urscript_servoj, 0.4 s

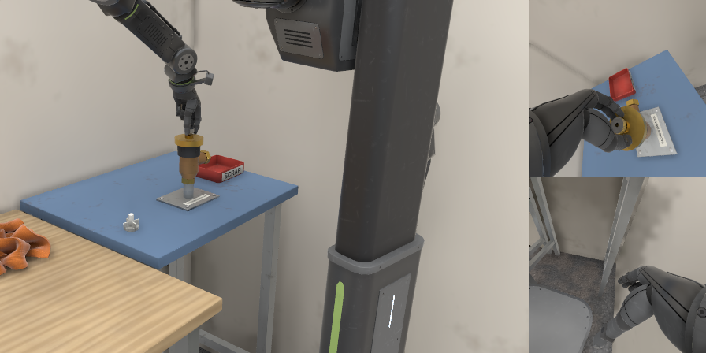R joints -19 10 -4 29 -31 29 58, 106 -242 635, -7 36 -93, 98 -15 -13, 81, tips 13 -10 103, 18 89 104, 3 90 105, -11 90 102, -24 88 86. L joints 92 33 -129 110 55 -33 42, 429 81 1011, -12 17 -98, -57 79 20, 29, tips 13 -18 105, 20 -60 105, 5 -60 105, -8 -34 54, -18 -33 48. Torso joints 932. Base. Camera -701 929 1402, 67 -66 -34, -69 -72 6
servoj([-0.3303, 0.1777, -0.0655, 0.5027, -0.5432, 0.5134, 1.0199]) # right
rq_move(0) # right
set_thumb([0.013, -0.010, 0.103]) # right
set_index([0.018, 0.089, 0.104]) # right
set_middle([0.003, 0.090, 0.105]) # right
set_ring([-0.011, 0.090, 0.102]) # right
set_little([-0.024, 0.088, 0.086]) # right
servoj([1.6007, 0.5803, -2.2579, 1.9232, 0.9628, -0.5700, 0.7389]) # left
rq_move(162) # left
set_thumb([0.013, -0.018, 0.105]) # left
set_index([0.020, -0.060, 0.105]) # left
set_middle([0.005, -0.060, 0.105]) # left
set_ring([-0.008, -0.034, 0.054]) # left
set_little([-0.018, -0.033, 0.048]) # left
set_torso([0.932])
set_base([0.000, 0.000, 0.0000])

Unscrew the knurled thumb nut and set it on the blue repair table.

servoj([-0.3456, 0.1804, -0.0713, 0.5344, -0.5450, 0.4973, 1.0312]) # right
servoj([1.5377, 0.5704, -2.1401, 1.7171, 1.8619, -0.6382, -0.8840]) # left
rq_move(163) # left
set_thumb([0.013, -0.018, 0.104]) # left
set_index([0.020, -0.060, 0.106]) # left
set_middle([0.006, -0.060, 0.105]) # left
set_ring([-0.008, -0.034, 0.055]) # left
set_little([-0.018, -0.033, 0.050]) # left
set_torso([0.931])
set_base([0.000, 0.000, 0.0001])
